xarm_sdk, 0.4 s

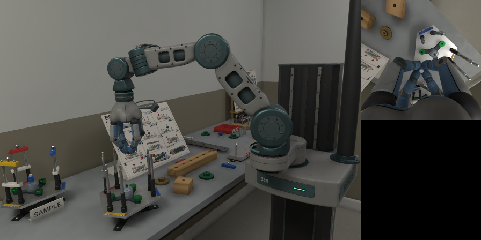R 431 -379 207, 0 0 -100, 99 -12 0, 9, tips 0 -14 156, 16 0 157, 0 14 157, -12 0 156. Base. Camera 982 348 492, -73 -65 -22, -66 75 -4
arm.set_servo_cartesian([431.1, -379.0, 207.3, -179.7, 0.0, 82.9])
arm.set_gripper_position(47)
arm.move_thumb(0.0, -14.2, 156.4)
arm.move_index(16.0, 0.0, 156.5)
arm.move_middle(0.0, 13.7, 156.9)
arm.move_ring(-12.2, 0.0, 156.4)
base.move(0.0, 0.0, 0.0)

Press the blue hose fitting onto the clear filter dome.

arm.set_servo_cartesian([476.7, -362.9, 168.9, -179.8, -0.1, 82.7])
arm.set_gripper_position(0)
arm.move_thumb(1.0, 6.0, 144.7)
arm.move_index(-18.0, 0.0, 131.5)
arm.move_middle(3.0, -20.3, 131.0)
arm.move_ring(17.3, 0.0, 135.4)
base.move(0.3, 0.0, 0.0)
